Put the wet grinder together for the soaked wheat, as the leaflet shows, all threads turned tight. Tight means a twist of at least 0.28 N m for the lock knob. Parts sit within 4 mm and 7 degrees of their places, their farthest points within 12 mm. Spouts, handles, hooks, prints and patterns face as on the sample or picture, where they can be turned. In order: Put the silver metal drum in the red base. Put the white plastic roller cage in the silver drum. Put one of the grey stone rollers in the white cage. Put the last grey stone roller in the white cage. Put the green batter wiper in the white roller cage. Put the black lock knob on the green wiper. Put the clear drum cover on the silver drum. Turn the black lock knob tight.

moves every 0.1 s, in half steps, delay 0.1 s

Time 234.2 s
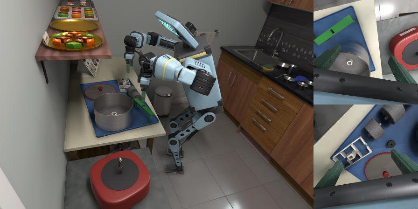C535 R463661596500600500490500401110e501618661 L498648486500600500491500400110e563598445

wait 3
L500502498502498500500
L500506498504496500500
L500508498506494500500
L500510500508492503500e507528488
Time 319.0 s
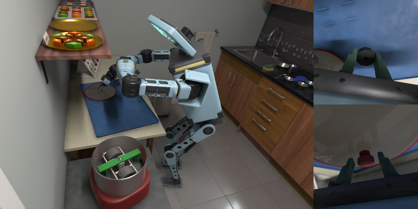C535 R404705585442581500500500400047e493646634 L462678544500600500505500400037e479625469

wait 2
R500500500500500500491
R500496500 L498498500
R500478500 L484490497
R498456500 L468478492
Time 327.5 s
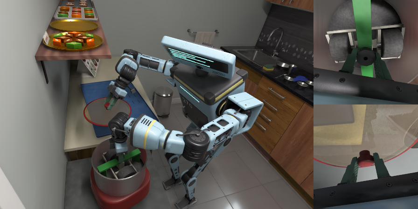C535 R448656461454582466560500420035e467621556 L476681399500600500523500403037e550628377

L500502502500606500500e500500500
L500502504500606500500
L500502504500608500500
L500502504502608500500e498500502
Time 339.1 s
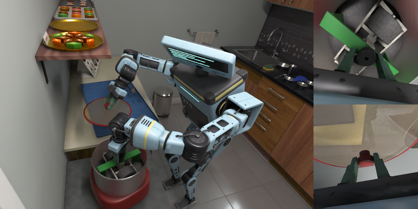C535 R448656461454582466560500420035e467621556 L476682400500600500468500405047e550629377

L500500498500392500500
L502502500500392498500e500498500
L500500500500392500500
L500498500500390500500
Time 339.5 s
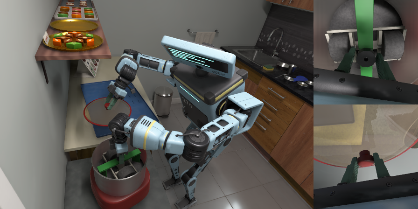C535 R448656461454582466560500420035e467621556 L476683400500600500536500407047e550629377

L500498500500390500500e502496500
L500500500500390500500
L500500500500392500500
L502502500500392498500e502498500
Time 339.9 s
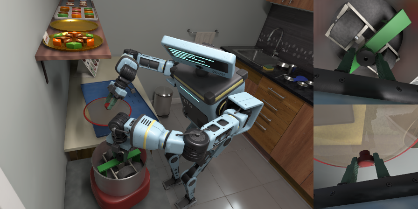C535 R448655461454582466560500420035e467621556 L476682400500600500593500462047e550628377

L500500500500390500500
L500498502500390500500
L500500502500392500500e498496502
L500500500500416500500
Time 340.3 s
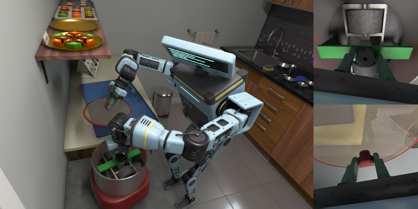C535 R448656461454582466560500420035e467621556 L476682400501600500587499550047e549628377

L500500500500458500500
hold
L500500500
L500498500500500500460
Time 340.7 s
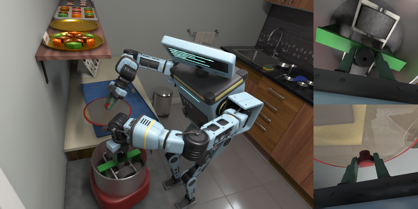C535 R448656461454582466560500420035e467621556 L476683400501600500569499572047e549628377

L500498500500500500460
L500500500500500500460
L502500502500502500490
L502500502500526500490
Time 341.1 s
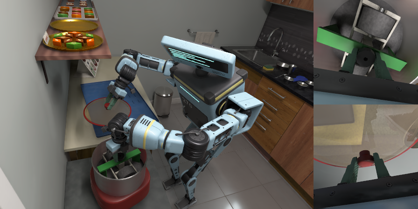C535 R447656461454582466560500420035e467621556 L476682399500600500569500573037e549627377

L502500502500568500490
L502500502500598500500e502500498
L502500502500608500500
L502500502500610500500
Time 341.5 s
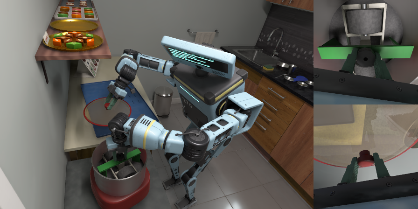C535 R447656461454582466560500420035e467621556 L476682400500600500596500529037e549628377

L502500502500612500500e500500500
L502500502500610500500
L500500502500610500500
L500500502500612500500e500500500
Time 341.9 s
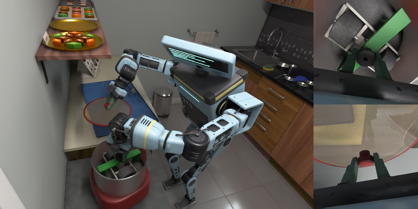C535 R448656461454582466560500420035e467621556 L476682399500600500587500451037e550628377

L500500502502612500500
L500500502502610500500
L500500502500608500500
L500500502500608500500e500498500
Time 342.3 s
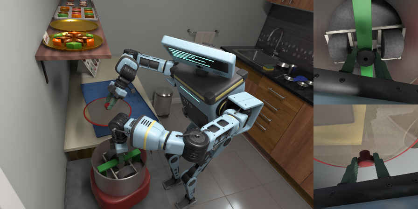C535 R448656461454582466560500420035e467621556 L476682399500600500534500406037e550629377

L500500502502610500500
L500500504500610500500
L500500504500608500500e500500500
L500500504502608500500
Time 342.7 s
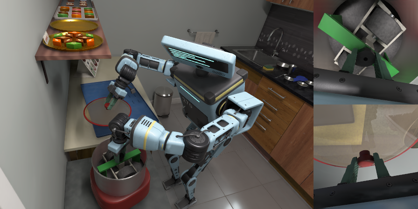C535 R448656461454582466560500420035e467621556 L476683399500600500455500411037e550629377

L500500504502610500500
L500500504500610500500e502500500
L500500504500610500500
L502500504500610500500
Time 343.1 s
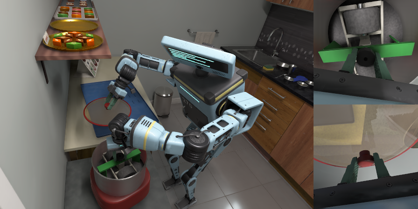C535 R448655461454582466560500420035e467621556 L476683399500600500405500470037e550629377

L502500504500608500500
L502500504500608500500e500498500
L502500504500610500500
L502500504500610500500
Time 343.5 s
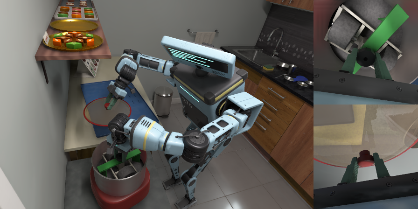C535 R447656461454582466560500420035e467621556 L476683399500600501418500557037e550630377

L502500504500610500500e498500502
L502500504500608500500
L504500504500610500500
L504500504500586500500
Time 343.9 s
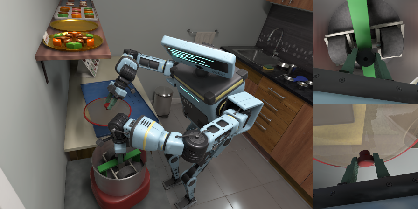C535 R447656461454582466560500420035e467621556 L476683399500600500484500599037e549630377

L504500504500542500500
hold
hold
L504500502500500500510
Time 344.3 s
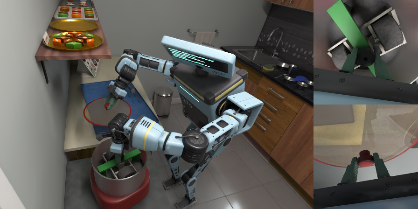C535 R447656461454582466560500420035e467621556 L476683399500600500513500599037e549630377

hold
hold
L500500500
L498502500500492500500e498492502
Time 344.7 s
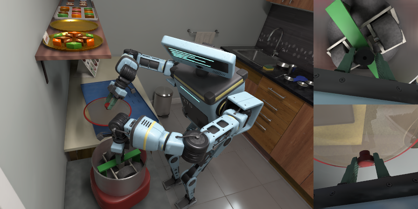C535 R448656461454582466560500420035e467621556 L476683400500600500514500599047e550630377

L498500500500454500500
L500498500500414500500
L502500500500394500500
L500500500500392500500e502496498
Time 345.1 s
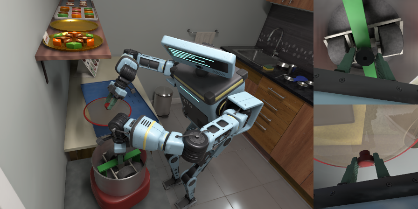C535 R448656461454582466560500420035e467621556 L476683400500600500481500598047e549630377

L500500500500392500500
L500500500500392500500
L500500500500390500500e500498500
L500500500500390500500
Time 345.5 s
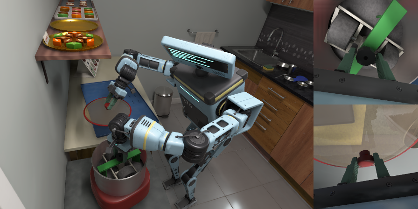C535 R448656461454582466560500420035e467621556 L476683400500600501416500555047e550630377

L500498500500390500500
L500502500500392498500e500498502
L500500500500392500500
L500498500500390500500
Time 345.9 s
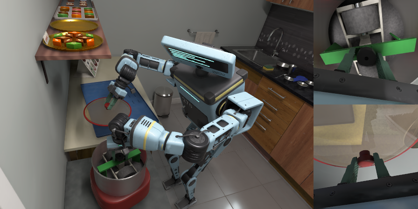C535 R448656461454582466560500420035e467621556 L476683400500600501403500478047e550630377

L500500500500390500500e500498500
L500500498500390500500
L500500500500390500500
L500500500500392500500e498496502
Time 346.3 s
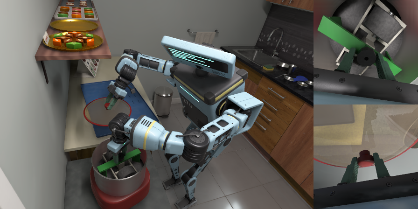C535 R448656461454582466560500420035e467621556 L476683400500600500449500414047e550629377

L500500500500392500500
L500500500500392500500
L502502500502392500500e500498498
L500500500500390500500
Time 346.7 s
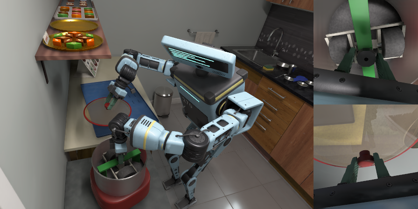C535 R448656461454582466560500420035e467621556 L476683400500600500527500404047e550629377

L500498500500390500500
L500500500500390500500e498496502
L500500500500390500500
L500498500500392500500
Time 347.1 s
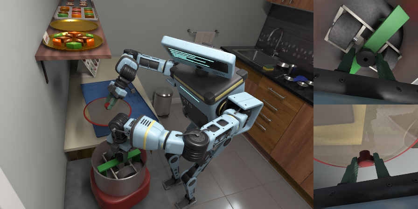C535 R448655461454582466560500420035e467621556 L476683400500600500593500463047e549628377

L502500500500392500500e500498500
L502500500500390500500
L500500500500392500500
L500502500500398500500e500498500
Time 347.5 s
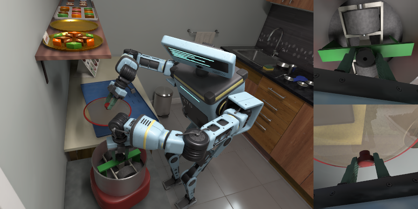C535 R448656461454582466560500420035e467621556 L476683400500600500591500541047e549628377

L500500500500434500500
hold
hold
L500500500500500500460
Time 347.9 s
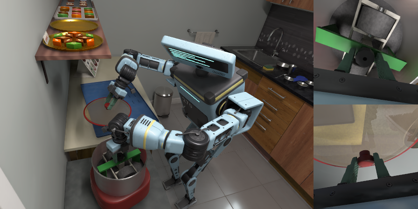C535 R448656461454582466560500420035e467621556 L476683400501600500569499572047e549628377

L500500500500500500460
L500500502500500500461
hold
L502500502500508500500
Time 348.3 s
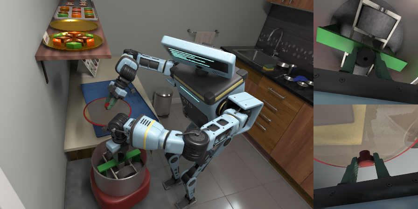C535 R447656461454582466560500420035e467621556 L476683399500600500569500573037e549628377

L502500502500546500500
L502500502500586500500
L502500502500606500500e500500500
L502500502500612500500
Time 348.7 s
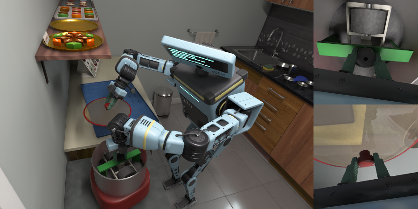C535 R447656461454582466560500420035e467621556 L476683399500600500588500548037e549628377

L502500502500612500500
L502500502500612500500e498500500
L502500502500612500500
L502500502500610500500
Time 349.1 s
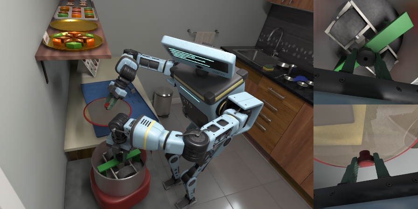C535 R447656461454582466560500420035e467621556 L476683399500600500595500469037e550628377

L502500502500610500500e502500498
L502500502500610500500
L502500502500610500500
L502500502500612500500e500500500
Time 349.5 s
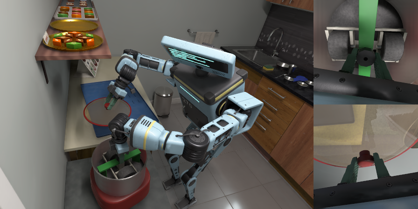C535 R447656461454582466560500420035e467621556 L476683399500600500534500406037e550629377

L502500502500610500500
L500500504500610500500
L502500504500610500500
L502500504500610500500e500498500
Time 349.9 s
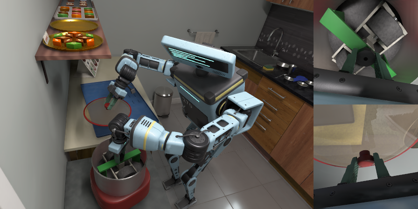C535 R448656461454582466560500420035e467621556 L476683399500600500456500410037e550629377

L502500504500610500500
L502500504500610500500
L502500504500610500500e500500500
L502500504500610500500
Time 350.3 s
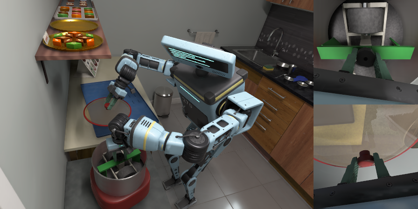C535 R447656461454582466560500420035e467621556 L476683399500600500405500470037e550630377

L502500504500610500500
L502500504500610500500e500500500
L502500504500610500500
L502500504500612500500
